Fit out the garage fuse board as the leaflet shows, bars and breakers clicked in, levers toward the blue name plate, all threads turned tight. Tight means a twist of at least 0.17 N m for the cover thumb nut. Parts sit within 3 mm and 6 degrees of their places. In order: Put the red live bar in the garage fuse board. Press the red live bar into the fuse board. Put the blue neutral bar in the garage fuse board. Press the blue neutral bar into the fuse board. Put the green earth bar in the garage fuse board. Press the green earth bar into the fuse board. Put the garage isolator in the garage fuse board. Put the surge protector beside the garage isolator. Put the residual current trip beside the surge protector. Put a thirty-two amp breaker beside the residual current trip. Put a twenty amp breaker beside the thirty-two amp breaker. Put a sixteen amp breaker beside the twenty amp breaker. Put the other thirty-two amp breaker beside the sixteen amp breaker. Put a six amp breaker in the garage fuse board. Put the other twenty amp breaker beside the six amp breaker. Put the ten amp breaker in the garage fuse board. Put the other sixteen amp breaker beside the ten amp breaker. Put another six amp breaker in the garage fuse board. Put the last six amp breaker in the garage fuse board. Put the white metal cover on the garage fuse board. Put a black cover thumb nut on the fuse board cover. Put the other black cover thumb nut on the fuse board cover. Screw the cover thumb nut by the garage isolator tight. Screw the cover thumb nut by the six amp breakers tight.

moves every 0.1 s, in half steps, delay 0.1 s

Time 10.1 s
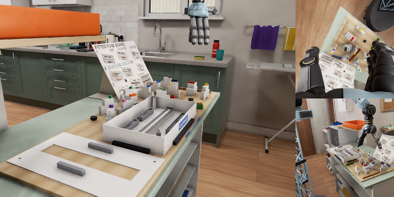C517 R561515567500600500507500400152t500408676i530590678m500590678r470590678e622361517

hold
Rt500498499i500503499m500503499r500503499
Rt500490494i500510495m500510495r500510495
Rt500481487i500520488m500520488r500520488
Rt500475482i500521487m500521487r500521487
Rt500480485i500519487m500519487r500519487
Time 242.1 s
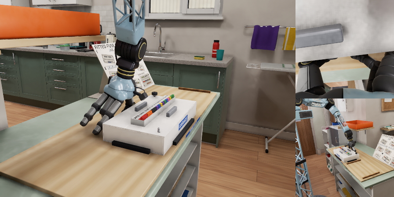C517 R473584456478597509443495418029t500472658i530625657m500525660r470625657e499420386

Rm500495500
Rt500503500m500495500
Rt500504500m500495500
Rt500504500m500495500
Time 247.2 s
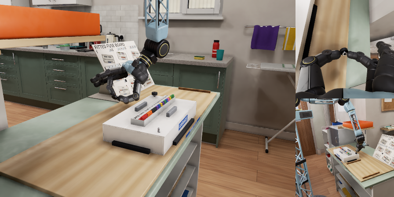C517 R469568483437565456422454543016t500477658i530600673m500516661r470603672e520418471

R504504533447524498500
R502510529448520497500
R501522525456516497500
R501536521465512496500
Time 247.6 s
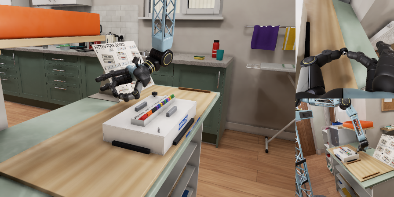C517 R470569489431549446430476568016t500477658i530600674m500516661r470600673e530432481

R500546512477508498500
R500546504488506500500
R500536500
R500524500t500503498i500501500m500495497r500501500
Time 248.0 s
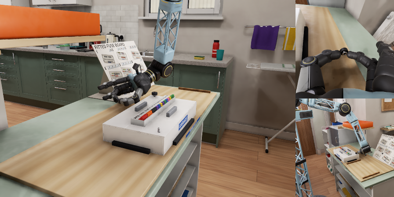C517 R470578491429542443434488574016t500477658i530600674m500516661r470600673e536445483

Rt500502499i500504498m500496498r500504498
R500504500i500506497r500506497
Ri500506496r500507496
Ri500505497r500506497
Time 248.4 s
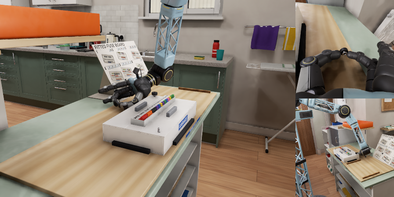C517 R470580492429541444434487574016t500477658i530605671m500516661r470604671e537447483

hold
Ri500503498r500502499
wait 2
R502500499
Re512496511
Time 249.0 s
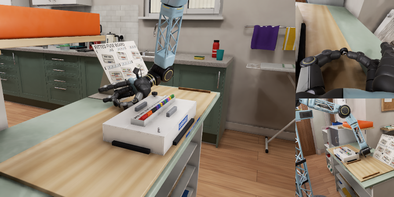C517 R470580492429542444434487574016t500477658i530610668m500516661r470609669e536447483

Re520494521
Re523494526
R501504502
R498508501e513506509
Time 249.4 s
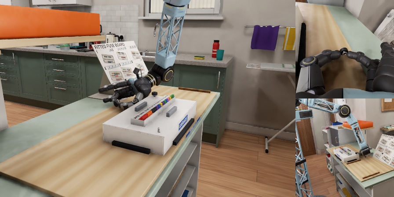C517 R470580492429542444434487574016t500477658i530610668m500516661r470609669e540446486

R499512498e509514504
R500512500e514512508
R503512501e515510509
R500508500e516506511
